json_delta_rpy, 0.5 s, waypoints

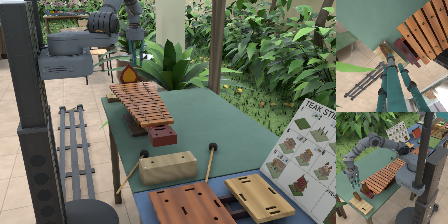R 424 384 216, -1 -1 -100, 0 -100 1, 40. Base. Camera 84 -1299 614, 28 88 -38, 95 -30 0

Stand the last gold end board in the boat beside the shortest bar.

{"arm": {"position": {"x": 13.9, "y": 14.5, "z": -43.8}, "rotation": {"roll": 0.6, "pitch": -0.5, "yaw": 0.0}}, "base": {"forward": 0.0, "left": 0.1, "turn_left": 0.0}}
